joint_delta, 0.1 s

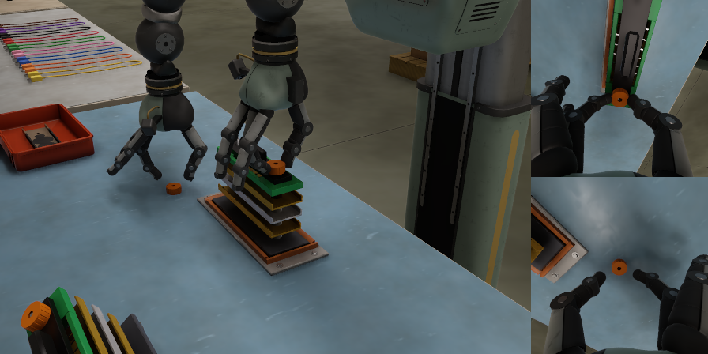R joints 111 18 -133 106 -50 9 -150, 496 -115 40, 1 1 -100, 81 -59 0, 39, tips 0 -30 145, 23 101 131, 0 27 146, -23 102 129. L joints 126 25 -129 125 -54 15 -172, 428 129 140, 0 0 -100, -100 -8 0, 19, tips 0 20 144, 23 -77 145, 0 -17 146, -23 -78 145. Torso joints 729. Base. Camera 813 776 488, -44 -78 -45, -87 50 -1

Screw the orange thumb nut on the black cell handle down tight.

R500500500500500500500499t500500500i500502498m500500500r500500501 L503500496502503500501485t500487495i500500500m500520491r500500500 B500500500
